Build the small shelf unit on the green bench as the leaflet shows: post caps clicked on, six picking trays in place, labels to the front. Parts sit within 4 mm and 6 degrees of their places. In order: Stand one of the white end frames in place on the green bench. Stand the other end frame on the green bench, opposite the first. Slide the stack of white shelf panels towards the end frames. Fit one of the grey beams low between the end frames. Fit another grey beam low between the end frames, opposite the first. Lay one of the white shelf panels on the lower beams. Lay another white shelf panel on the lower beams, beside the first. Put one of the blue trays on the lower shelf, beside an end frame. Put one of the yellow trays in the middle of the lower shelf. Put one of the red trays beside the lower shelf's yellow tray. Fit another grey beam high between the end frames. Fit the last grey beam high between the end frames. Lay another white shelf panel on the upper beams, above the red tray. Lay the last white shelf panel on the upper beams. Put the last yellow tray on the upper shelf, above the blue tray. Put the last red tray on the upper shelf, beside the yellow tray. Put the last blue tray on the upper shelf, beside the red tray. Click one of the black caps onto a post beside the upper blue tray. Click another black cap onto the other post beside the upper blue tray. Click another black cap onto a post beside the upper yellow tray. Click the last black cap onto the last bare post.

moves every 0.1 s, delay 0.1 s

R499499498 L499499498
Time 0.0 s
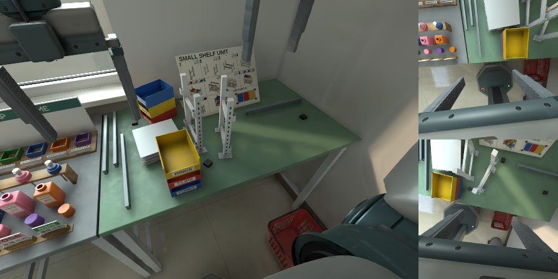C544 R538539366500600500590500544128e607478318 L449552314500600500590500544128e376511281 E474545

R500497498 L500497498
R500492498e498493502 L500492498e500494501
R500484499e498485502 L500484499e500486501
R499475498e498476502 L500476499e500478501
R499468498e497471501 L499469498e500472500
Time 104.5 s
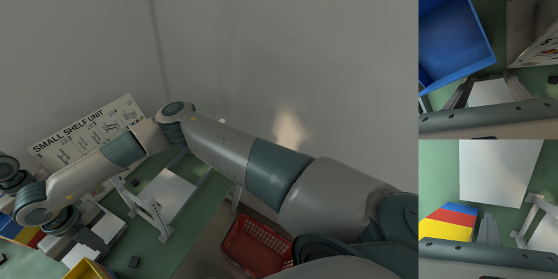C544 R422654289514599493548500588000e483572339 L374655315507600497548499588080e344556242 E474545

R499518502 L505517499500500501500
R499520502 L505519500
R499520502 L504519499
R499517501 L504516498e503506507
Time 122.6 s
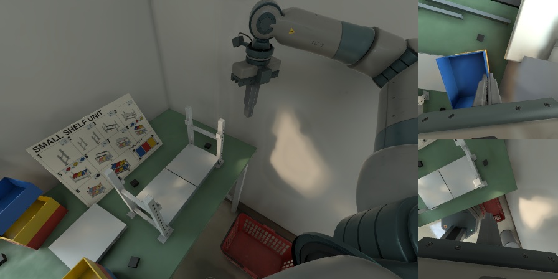C544 R533589372501600500590500544000e612539349 L332627315500600500402500521002e341539233 E474545

L526472501500494500500
L543465501500490500500e504478504
L555460502499487500500e505476504
L562458502499486500500e507473508
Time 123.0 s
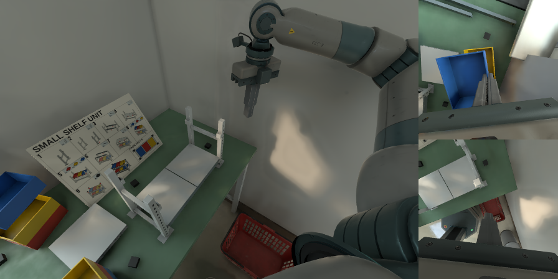C544 R533589372501600500590499544000e613539349 L343618316499600501401499512002e342533232 E474545

L564458503499486499500
L565460504499486499500
L566462505500485499500
L568465506500484500500
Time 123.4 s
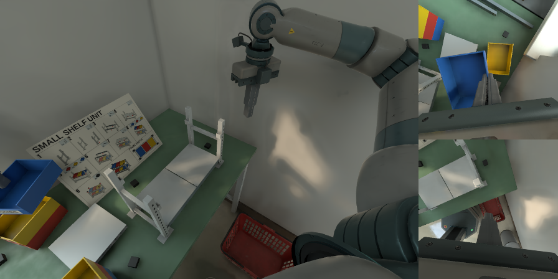C544 R533589372501600500590500544000e612539349 L363605318499600500400499496002e345525235 E474545

L569467508500484500500e517473528
L569469509499484499500e521470533
L570473511499484499500e524472537
L571477513500483499500e526474539
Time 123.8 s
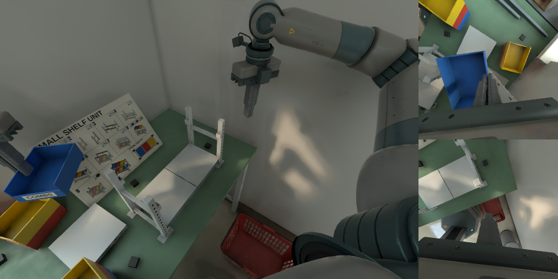C544 R533589372501600500590500544000e612539349 L385595321499600500403499478002e350515244 E474545

L572483516500483500500
R500499498 L572486518500482499500
L572491521500482499500
L571494523500482499500
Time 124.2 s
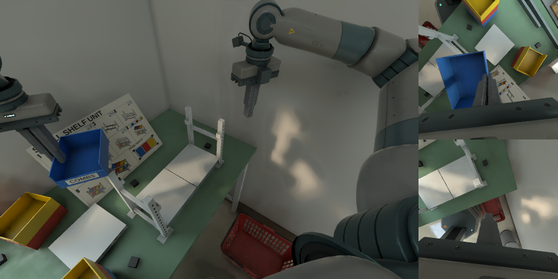C544 R533589372501600500590500544000e612539349 L408590327499600499409499459002e360508259 E474545

L570497525500482499500e546485551
L570499528500482499500
L569501529500483500500
L568501531501483500500
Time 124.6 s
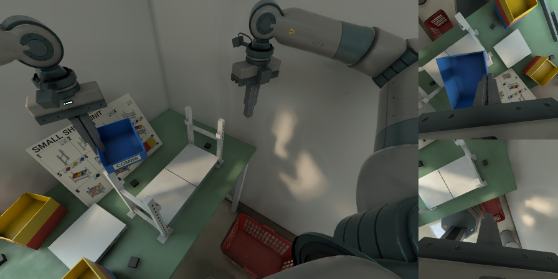C545 R533589371501600500590500544000e612539349 L431590336500600498419499441002e376503275 E474545

L567502532501483500500
L566501534501482499500
L565500536501482499500
L564501537501483499500
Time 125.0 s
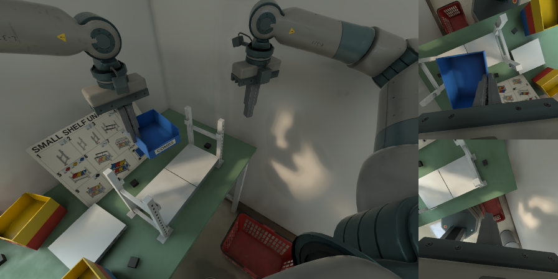C545 R532589371501600500590500544000e612539349 L452591348500600498432498427002e394503289 E474545

L560509536501484500500
L554521533501486500500
L541537527501490500500
L527550521
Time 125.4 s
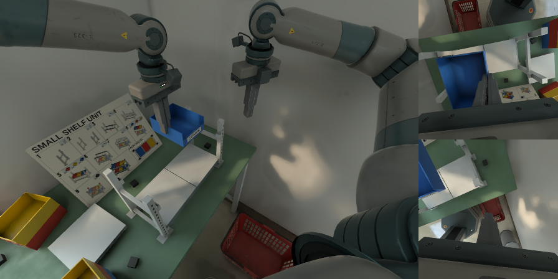C545 R532589371501600500590500544000e611539349 L470596359500600498445498416002e412508301 E474545

L515559516
L509564513e518540520
L507565512
L507563510
